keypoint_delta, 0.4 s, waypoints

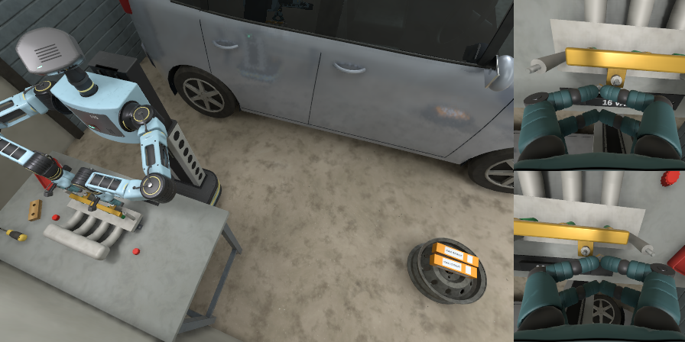R -870 988 467, -1 100 0, -97 -1 25, 0, tips 19 -7 109, 19 9 109, -19 6 108, -19 -6 108. L -680 1010 410, 1 100 0, -96 1 29, 1, tips 19 8 108, 19 -9 109, -19 -6 108, -19 6 108. Base. Camera 1950, -6 88 47, 100 6 0

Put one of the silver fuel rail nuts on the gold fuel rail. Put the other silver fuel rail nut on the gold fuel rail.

R524517500498500499507500500t500502498i500495496m500497498r500503498 L479496504502500500493500501t500498499i500503498m500502498r500499499 B499501500
